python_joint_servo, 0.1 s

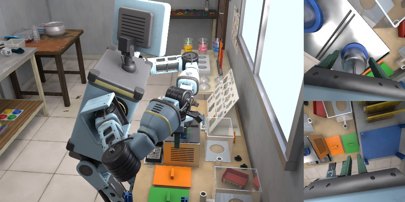R joints 134 72 -81 129 114 -107 60, 338 -317 377, 0 0 -100, 3 -100 0, 17. L joints 117 21 -101 121 88 -80 129, 353 41 184, 0 0 -100, 50 -87 0, 92. Torso joints 438. Base. Camera 381 -1256 1109, -12 86 -50, 99 13 -3
right.servo_j([2.331, 1.253, -1.419, 2.256, 1.983, -1.873, 1.044])
right.gripper.move(0.017)
left.servo_j([2.038, 0.369, -1.766, 2.112, 1.534, -1.389, 2.260])
left.gripper.move(0.092)
torso.move(0.438)
base.move(0.000, 0.000, 0.000)

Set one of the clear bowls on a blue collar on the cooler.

right.servo_j([2.259, 1.191, -1.440, 2.238, 1.906, -1.814, 0.912])
right.gripper.move(0.024)
left.servo_j([2.094, 0.381, -1.699, 2.122, 1.624, -1.437, 2.248])
